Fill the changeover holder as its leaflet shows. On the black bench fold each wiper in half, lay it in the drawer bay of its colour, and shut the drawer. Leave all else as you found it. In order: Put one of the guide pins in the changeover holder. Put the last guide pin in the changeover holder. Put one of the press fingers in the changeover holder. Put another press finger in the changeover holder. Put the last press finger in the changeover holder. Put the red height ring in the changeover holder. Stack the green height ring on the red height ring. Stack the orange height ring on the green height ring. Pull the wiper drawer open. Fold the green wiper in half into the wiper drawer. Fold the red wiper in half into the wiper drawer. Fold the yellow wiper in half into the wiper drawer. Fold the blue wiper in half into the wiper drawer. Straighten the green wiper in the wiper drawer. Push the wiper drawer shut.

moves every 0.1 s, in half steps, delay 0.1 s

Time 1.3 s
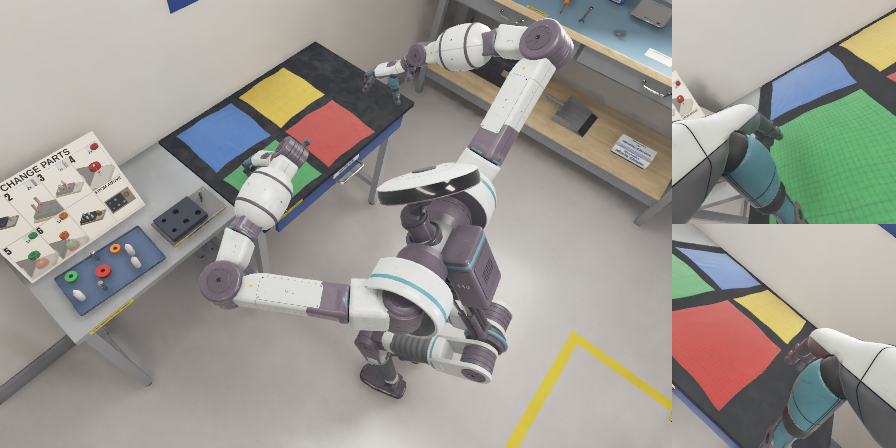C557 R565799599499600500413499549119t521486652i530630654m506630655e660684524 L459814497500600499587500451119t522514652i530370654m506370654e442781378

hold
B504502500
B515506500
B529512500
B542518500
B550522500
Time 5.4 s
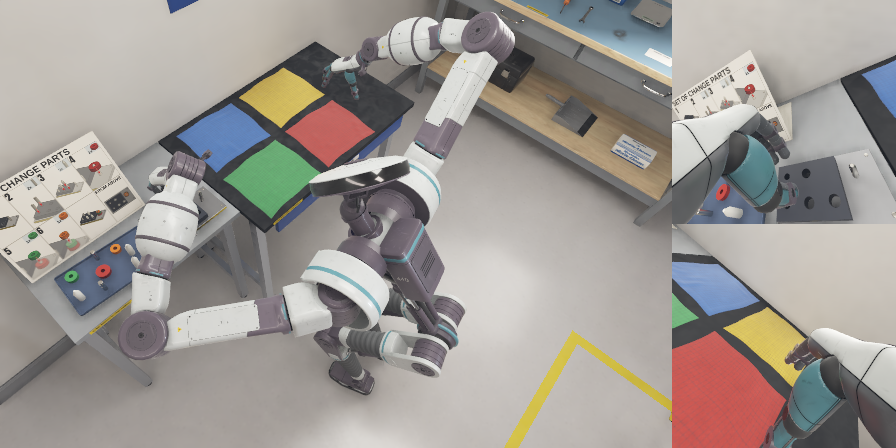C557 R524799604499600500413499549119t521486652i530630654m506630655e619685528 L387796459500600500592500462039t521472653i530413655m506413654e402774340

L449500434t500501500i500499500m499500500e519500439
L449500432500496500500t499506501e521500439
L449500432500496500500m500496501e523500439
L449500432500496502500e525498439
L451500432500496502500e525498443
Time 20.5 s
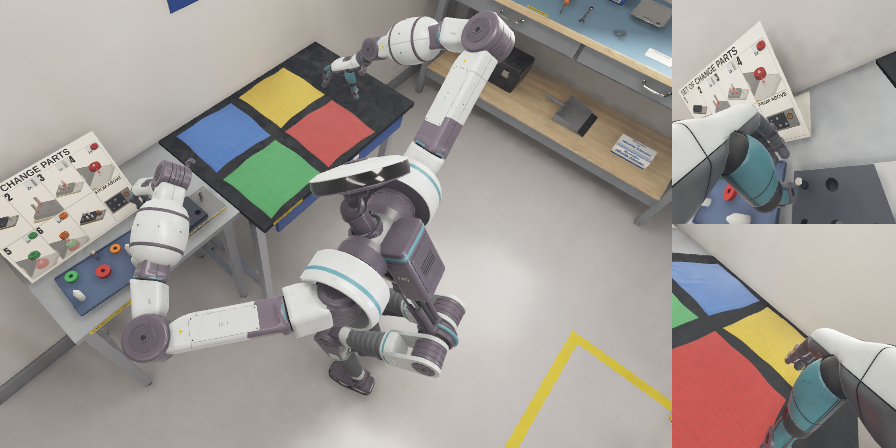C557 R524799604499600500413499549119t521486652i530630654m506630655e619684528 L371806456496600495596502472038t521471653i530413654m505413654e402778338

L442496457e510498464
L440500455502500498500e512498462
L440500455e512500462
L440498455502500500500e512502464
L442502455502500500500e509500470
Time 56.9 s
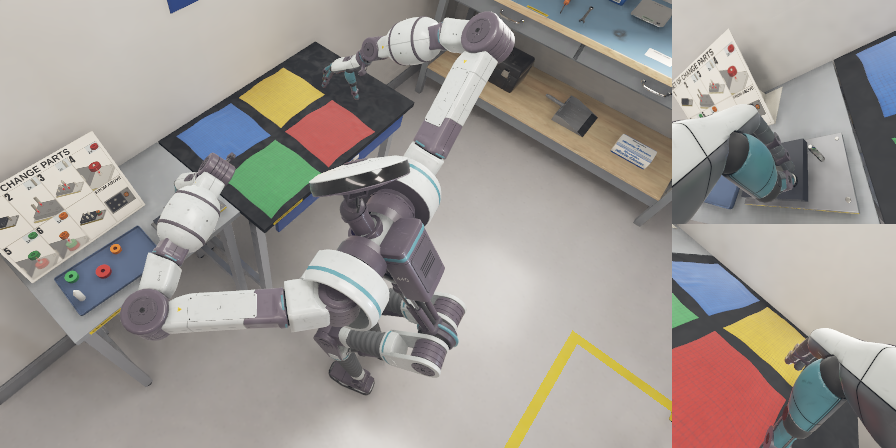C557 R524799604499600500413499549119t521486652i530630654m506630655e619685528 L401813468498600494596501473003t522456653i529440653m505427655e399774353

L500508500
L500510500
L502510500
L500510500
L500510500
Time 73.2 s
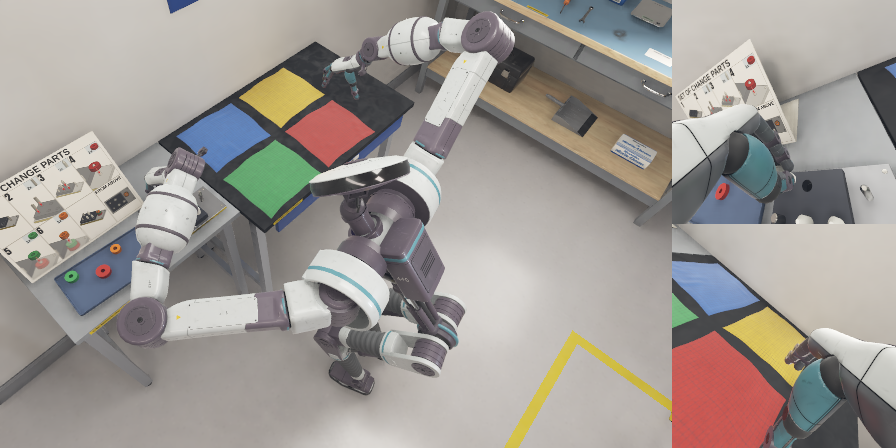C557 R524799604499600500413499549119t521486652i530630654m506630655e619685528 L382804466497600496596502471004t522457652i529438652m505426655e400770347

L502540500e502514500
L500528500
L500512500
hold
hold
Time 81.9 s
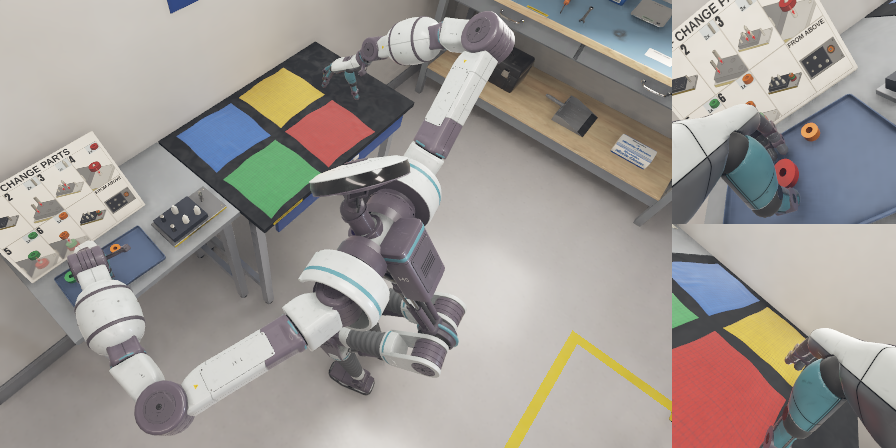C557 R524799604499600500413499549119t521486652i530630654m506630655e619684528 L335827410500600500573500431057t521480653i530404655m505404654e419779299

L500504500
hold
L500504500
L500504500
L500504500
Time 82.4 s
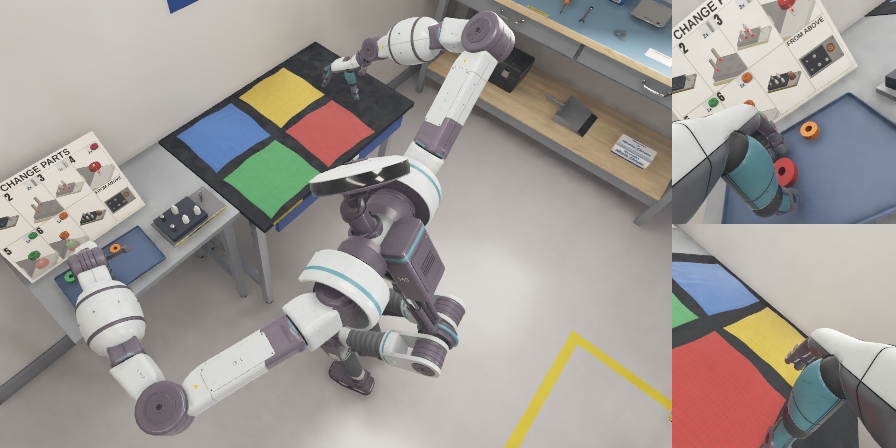C557 R524799604499600500413499549119t521486652i530630654m506630655e619684528 L335828410500600500573500431057t521480653i530404655m505404654e420779298

L500500500
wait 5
Lt500497500i500502500m500501500
Lt500494500i500505500m500505500
hold
Lt500495500i500505500m500505500
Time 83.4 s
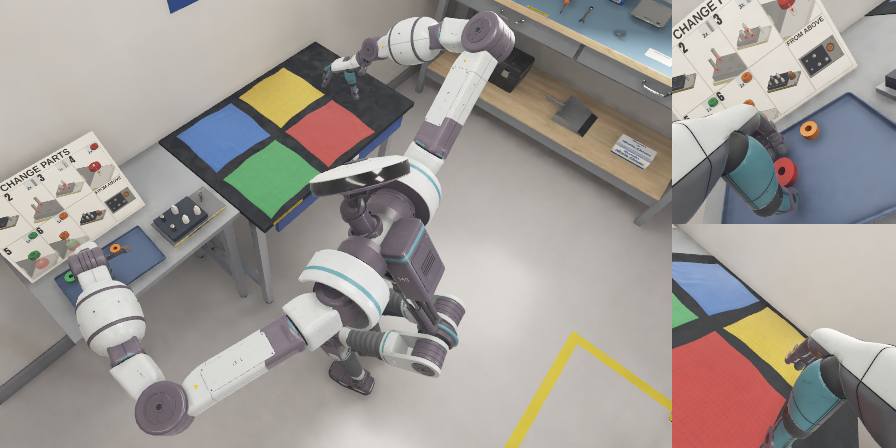C557 R524799604499600500413499549119t521486652i530630654m506630655e619684528 L335828410500600500573500431053t521479653i530405655m505405654e420779298

Lt500496500i500505500m500505500
Li500505500m500505500
Lt500496500i500505500m500505500
Lt500496500i500505500m500505500
Lt500496500i500505500m500505500
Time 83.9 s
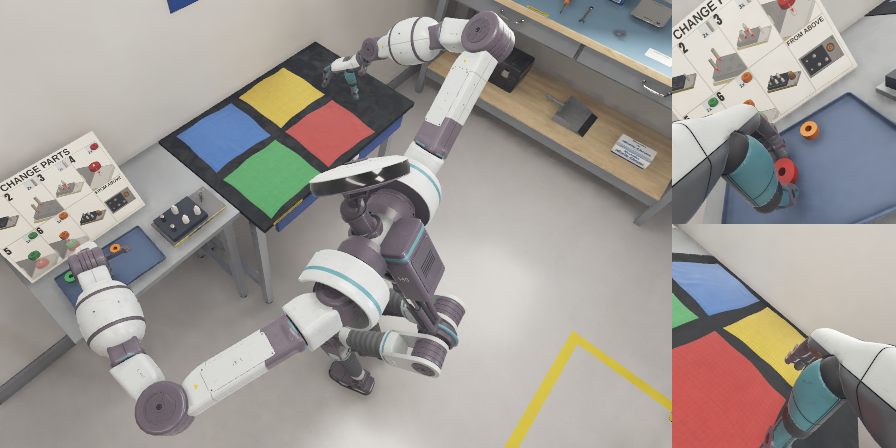C557 R524799604499600500413499549119t521486652i530630654m506630655e619684528 L335828410500600500573500431040t521474653i530413655m506413654e420779298

Lt500501500i500505500m500499500
Lt500496499i500502499m500501499
Lt501491498i500504499m500502499
Lt501485497i500506498m501504499
Lt501489498i500505499
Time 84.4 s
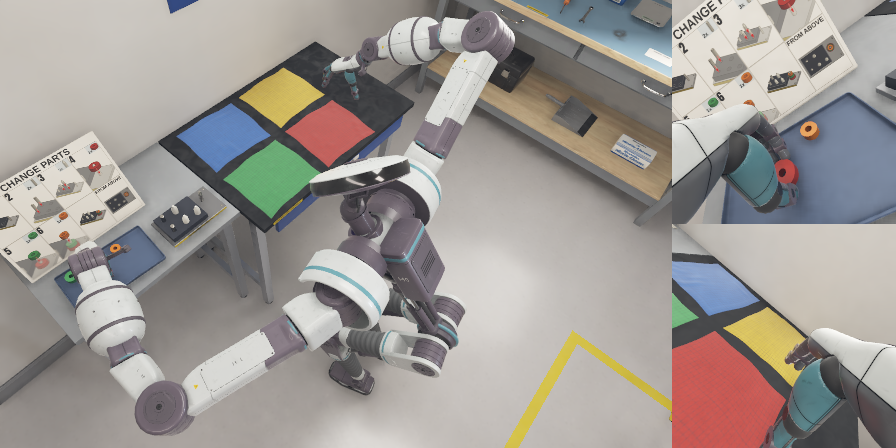C557 R524799604499600500413499549119t521486652i530630654m506630655e619684528 L335828410500600500573500431037t521473653i530416654m505414654e419779299

hold
Li500506499m500504499
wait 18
L500490500
L500480500
L500464500
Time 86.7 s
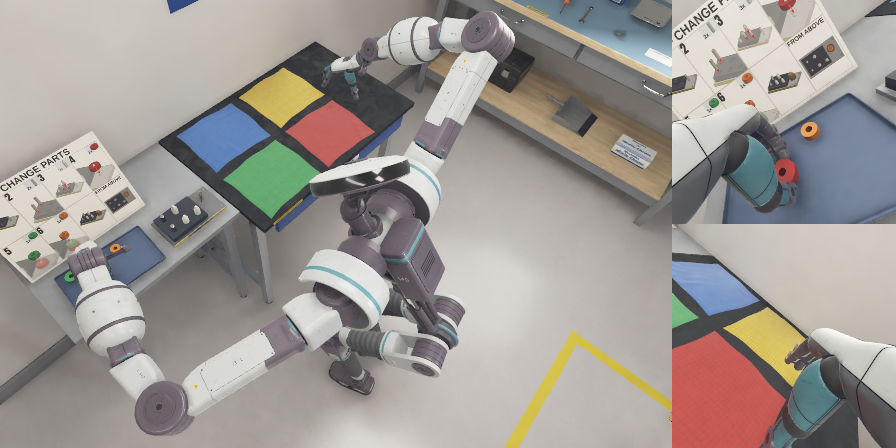C557 R524799604499600500413499549119t521486652i530630654m506630655e619684528 L335827410500600500573500431036t522472653i530417655m506415654e420779298

L500452500
L500438502
L504434504
L510440510
L517450519
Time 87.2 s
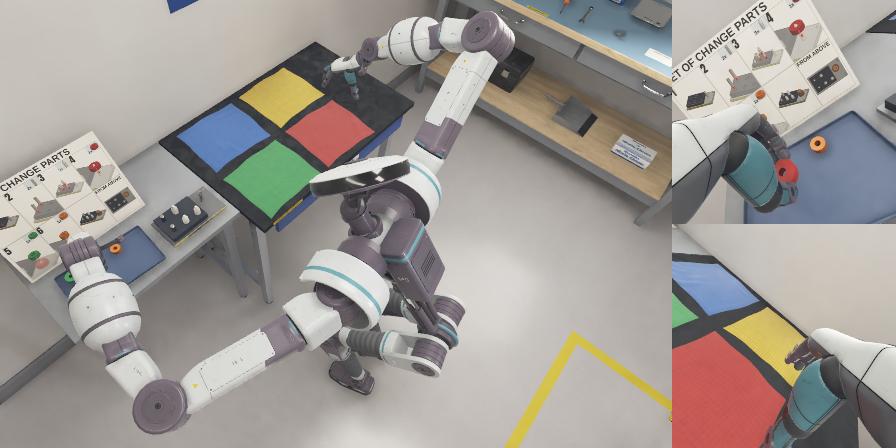C557 R524799604499600500413499549119t521486652i530630654m506630655e619684528 L336813410500600500573500431036t521472653i530417655m506415654e419776299

L527468529e491486512
L534480540e491488512
L542490548e491494514
L548498554e489500518
L550498556t501489498i500507498
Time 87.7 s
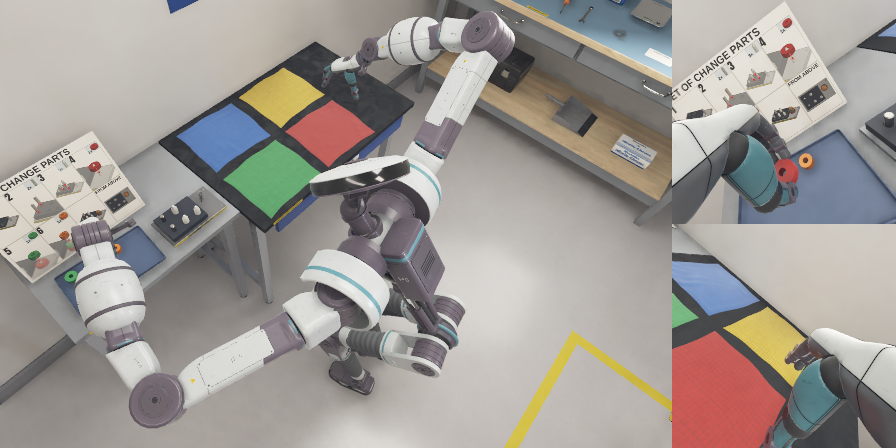C557 R524799604499600500413499549119t521486652i530630654m506630655e619684528 L344807420500600500573500431036t521472653i530417655m506415654e417773302

L550500554500500498500t501488498i500508498m500505499
L548498554t502486498i499509498
L548500556
L548500554m500505498e485498527
L550498556t501487497e485496529
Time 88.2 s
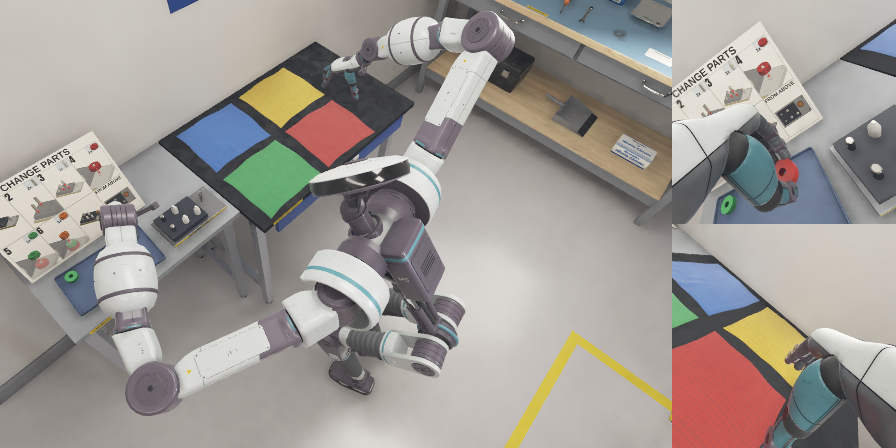C557 R524799604499600500413499549119t521486652i530630654m506630655e619684528 L357807434500600500573500431035t522471653i529417655m506415655e413774309

L550498554e485498531
L550500554e482500537
L548502554e482502537
L548498556e482500541
L548498554e482500545
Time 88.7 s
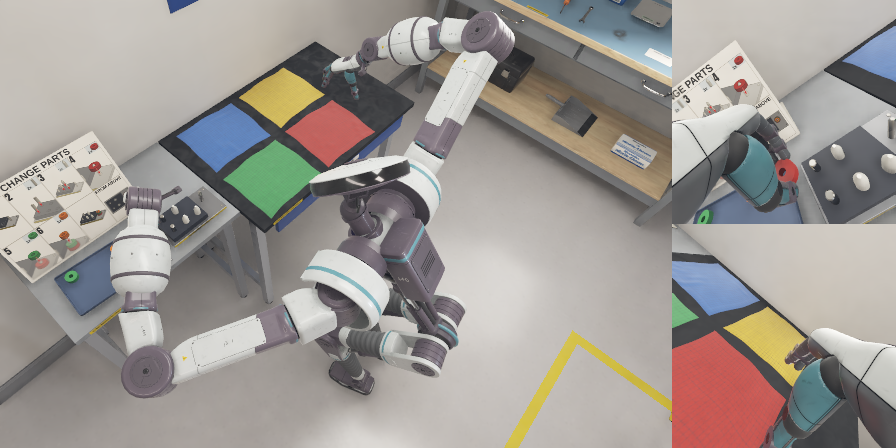C557 R524799604499600500413499549119t521486652i530630654m506630655e619684528 L370807448500600500573500431035t522471653i529417655m505415654e409774318

L550498554t500489498i500507498m501504499e482500547
L550500554t500487498i500508498e484500545
L548498556t499491498i500506498m501503499e484498549
L548500556e484500551
L550500554e486500553
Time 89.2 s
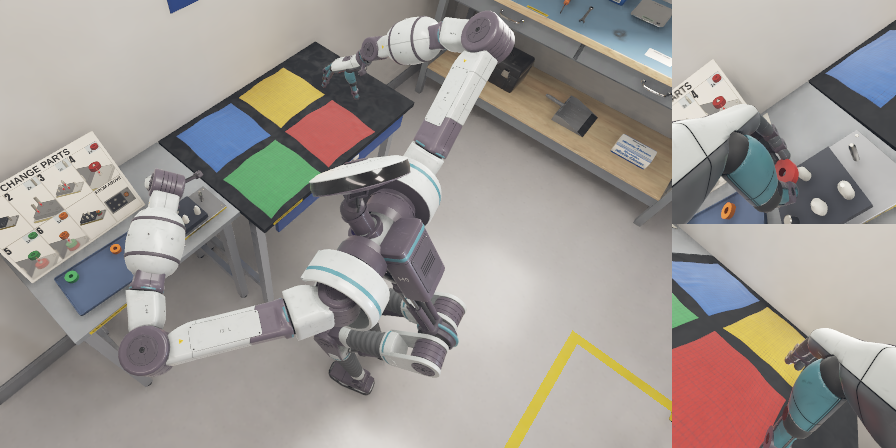C557 R524799604499600500413499549119t521486652i530630654m506630655e619684528 L382806463500600500573500432036t521472653i530417654m506415654e404774330

L550498554i500505499m500504499e488498554
L550498554t501490499e487498557
L550502554e487500557
L548500554i500506499e489500560
L538502546t501489498e492500550
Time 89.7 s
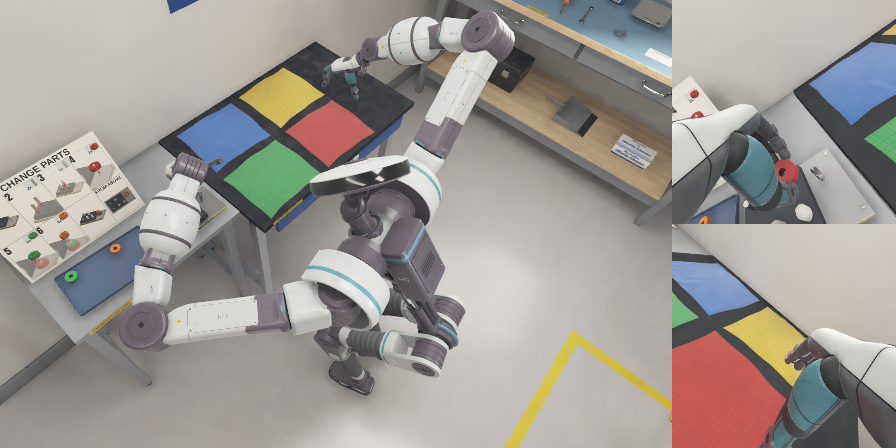C557 R524799604499600500413499549119t521486652i530630654m506630655e619684528 L395806477500600500573500431036t521472653i530417654m506415654e401774344

L529508533e494504534
L515516517t501488497i500507498m500505498e497508516
L508520506
Lt501489498
L500506500502498500500
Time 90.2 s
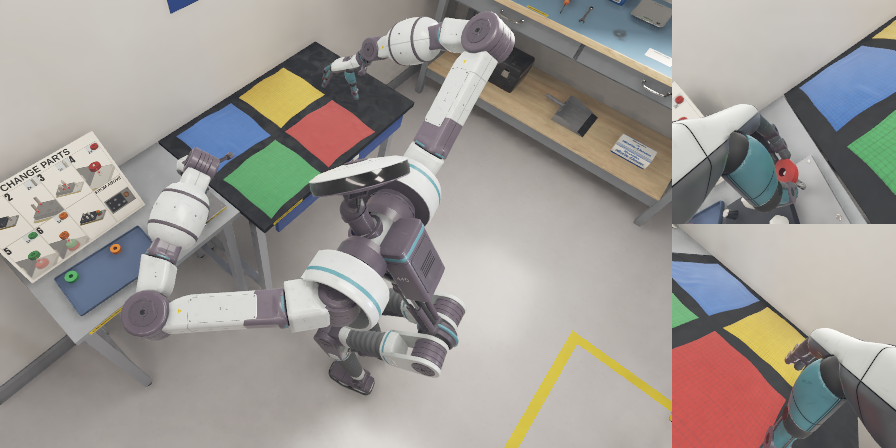C557 R524799604499600500413499549119t521486652i530630654m506630655e619685528 L401809483500600500573500431035t521472653i530417654m506415654e400775353

L498500500
hold
hold
L500502500
L502506498
L502506498498500500500
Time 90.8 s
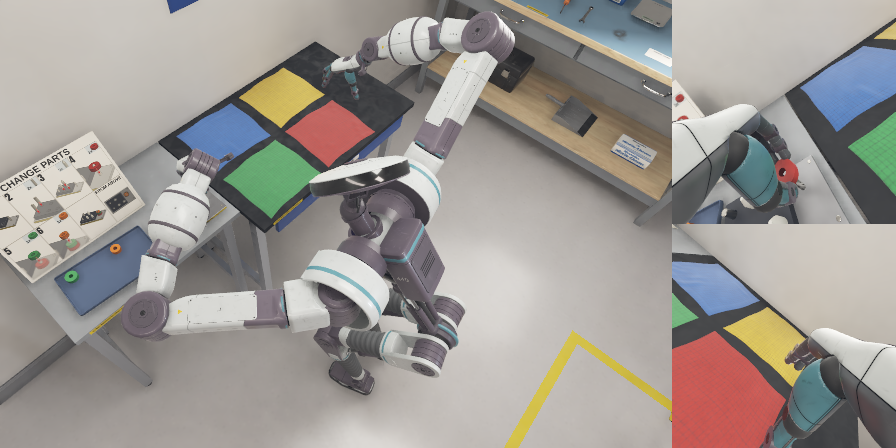C557 R524799604499600500413499549119t521486652i530630654m506630655e619685528 L400810483500600501573500432035t521472653i530417654m506415654e400776352

L502506500
L500508500
L500512500
L500510500
L500510500
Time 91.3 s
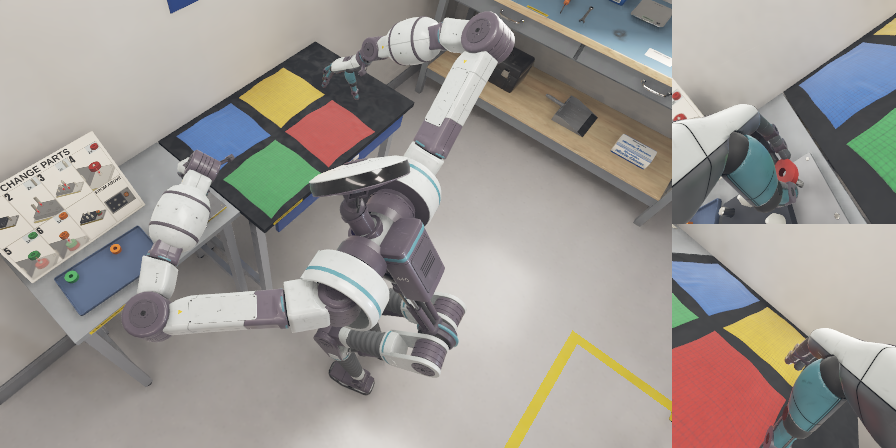C557 R524799604499600500413499549119t521486652i530630654m506630655e619685528 L401812483500600500573500432035t521472653i530417654m506415654e400777352

L500510500
L500510500
L500510500
L500512500
L500512500
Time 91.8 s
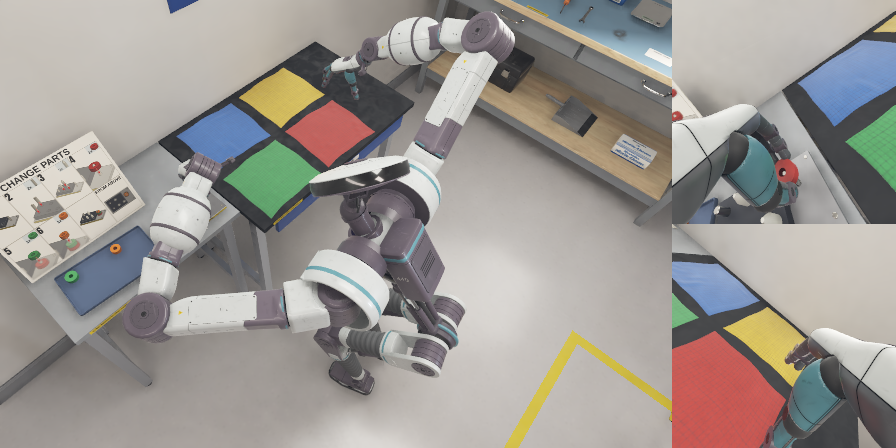C557 R524799604499600500413499549119t521486652i530630654m506630655e619685528 L401815483500600500573500432035t521472653i530417654m506415654e400778352

L500512500
L500512500
L500512500
L500510500
L500510500
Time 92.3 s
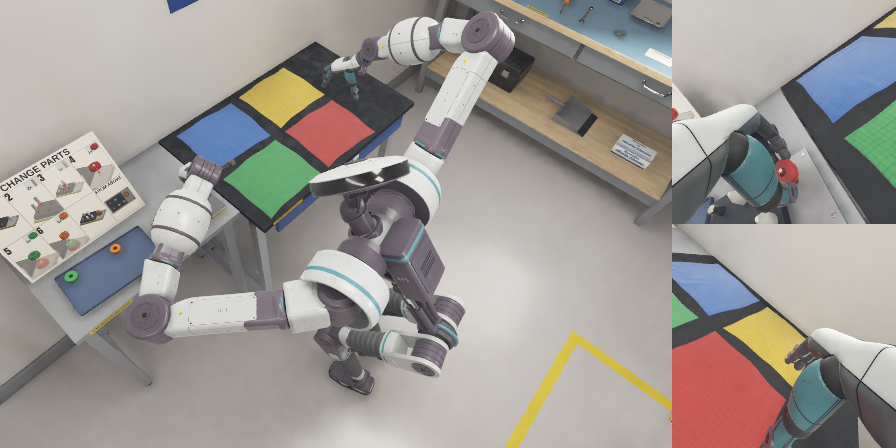C557 R524799604499600500413499549119t521486652i530630654m506630655e619685528 L401818483500600500573500432035t521472653i530417654m506415654e400780352

L500510500t502488498i499506499e500498496
L500512500
L500510500
L500512500
L500510500
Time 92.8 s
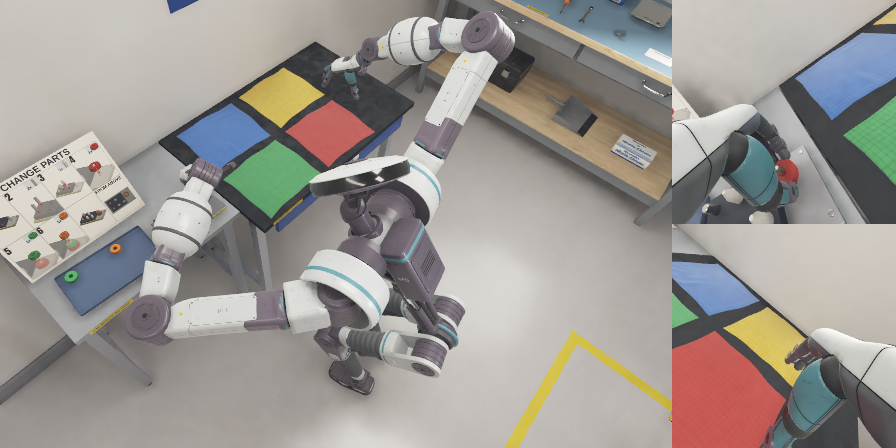C557 R524799604499600500413499549119t521486652i530630654m506630655e619684528 L401821483500600500573500432035t522472653i530417655m506415654e400781351

L500512500
L500510500
L500512500
L500510500
L500512500
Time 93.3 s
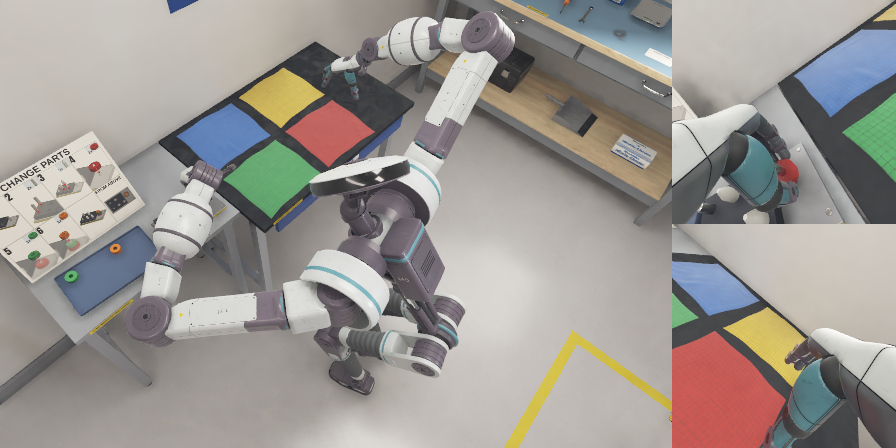C557 R524799604499600500413499549119t521486652i530630654m506630655e619685528 L401824483500600500573500432035t522472653i530417655m506415654e400782351

L500510500
L500510500
L500506500
Lt500488498i500507498
hold
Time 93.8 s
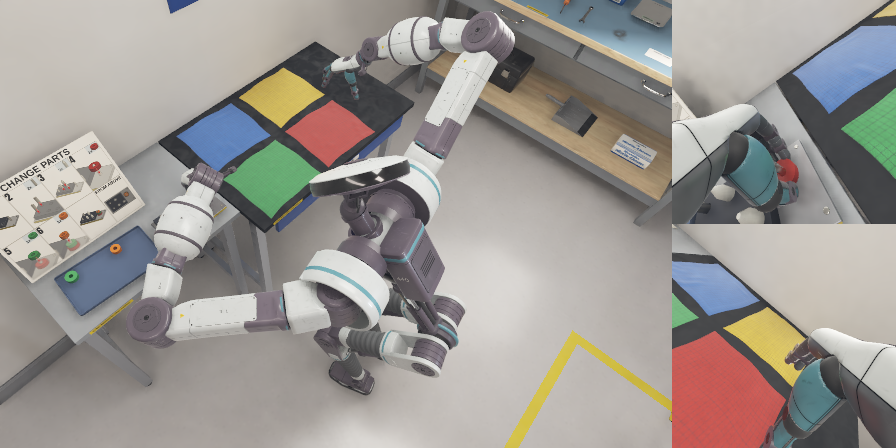C557 R524799604499600500413499549119t521486652i530630654m506630655e619685528 L401826483500600500573500432035t522472653i530417655m506415654e401784351

hold
Lt500494499i500503499m500502499
Lt501500500i500500501m500501500
Li500499500m500499500
Lt500501500i500499500
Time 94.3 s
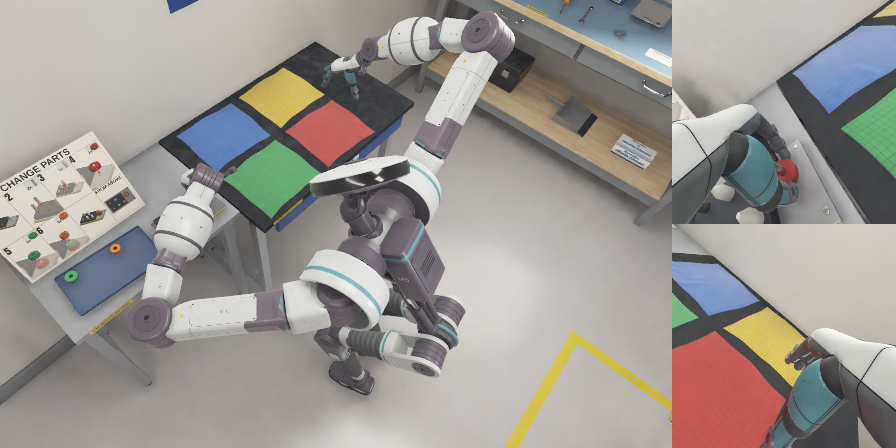C557 R524799604499600500413499549119t521486652i530630654m506630655e619684528 L401826483500600500573500432036t522472653i530416654m505415654e401784351

Lm500499500
Lt500501500i500499500m500498500
Lt500504500i500496500m500495500
Lt500505500m500496500
Lt500503500i500496500
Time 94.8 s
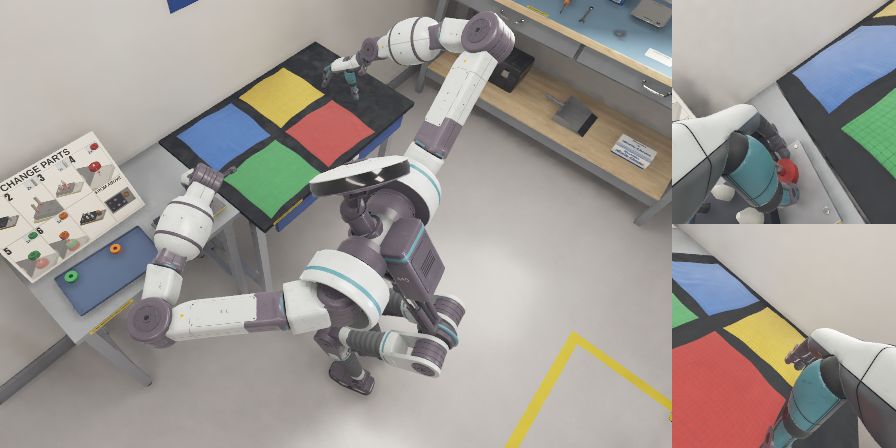C557 R524799604499600500413499549119t521486652i530630654m506630655e619684528 L401826483500600500573500432041t522474653i530414655m505412654e401784351

Lt499499500i500497500
hold
hold
L500490500
L500478500
L502462500
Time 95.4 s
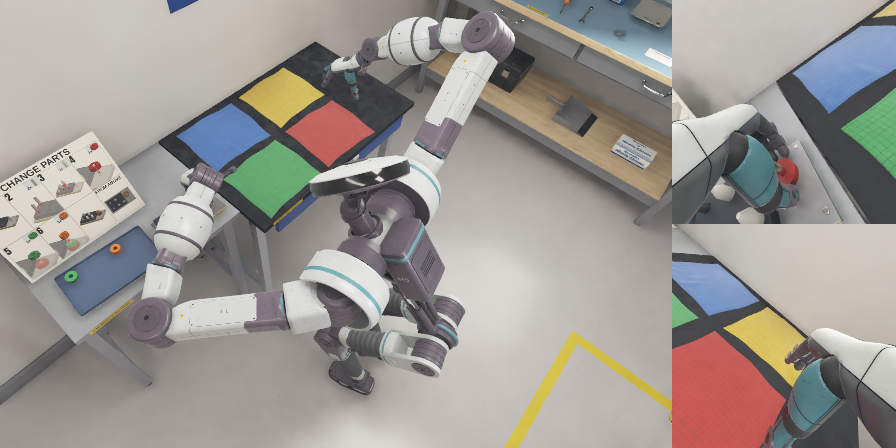C557 R524799604499600500413499549119t521486652i530630654m506630655e619685528 L401826483500600500573500432046t522475653i530409655m505409654e401784351

L500450500e496468500
L498438500
L496434496
L488444489500504498500
L477456479500510500500
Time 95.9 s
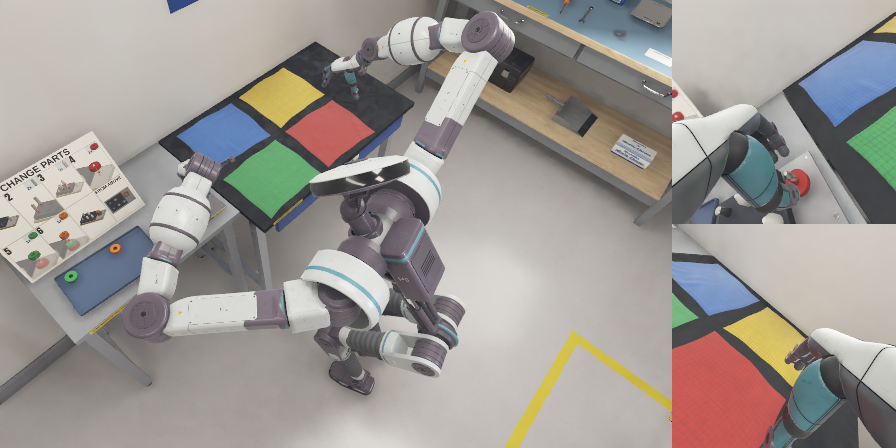C557 R524799604499600500413499549119t521486652i530630654m506630655e619684528 L401812482500600500573500432046t522475653i530409655m505409654e400776352

L463474466500516500500m500499500
L452488458500520500500e509496440
L444500451500524500500e513500435
L444502449500524500500e515504437
L444502449500524498500e515504443
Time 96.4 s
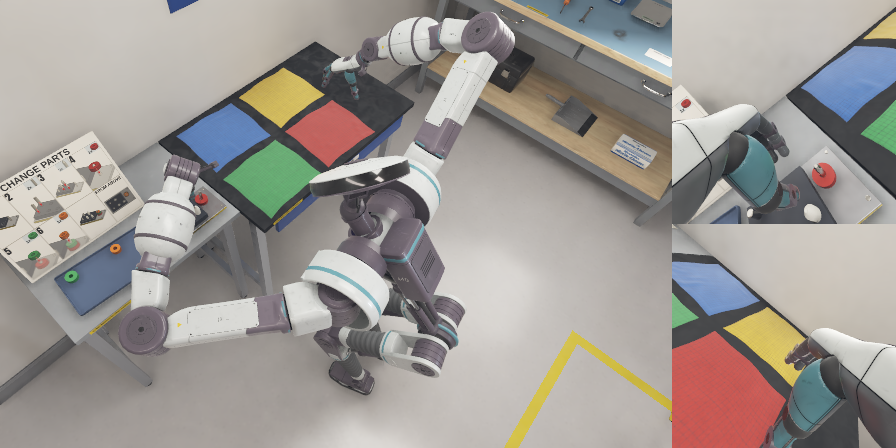C557 R524799604499600500413499549119t521486652i530630654m506630655e619685528 L391806474500600499562500422046t522475653i530409655m505409654e401774340

L444504449500524498500e514506447
L442500449502524500500e514506453
L442500449502524500500e514502459
L444502449500524500500
L444502449500522500500
